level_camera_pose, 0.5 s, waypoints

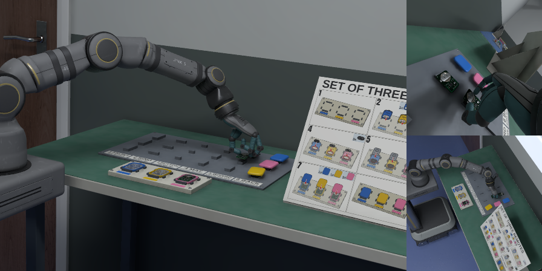R 136 487 1682, 0 100 0, 89 0 -46, 13, tips 15 21 91, 15 56 92, 5 37 54. Base. Camera 503, 1 25 97, 100 -6 0
R534622670500600500589500454013t500500500i500500500m500500500 B500500500

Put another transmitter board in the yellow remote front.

R497617644500600500589500454000t499502499i501495498m500500501
